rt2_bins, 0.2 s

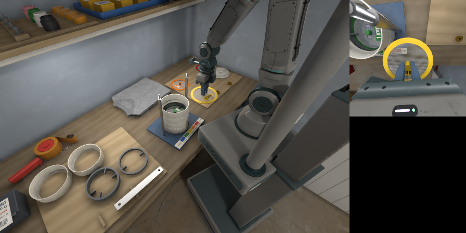R 334 76 210, 0 -1 -100, 42 -91 0, 15. Base. Camera -195 511 736, 62 -30 -73, -47 -88 -3

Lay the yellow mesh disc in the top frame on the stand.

0 115 159 140 128 128 128 254 128 128 128
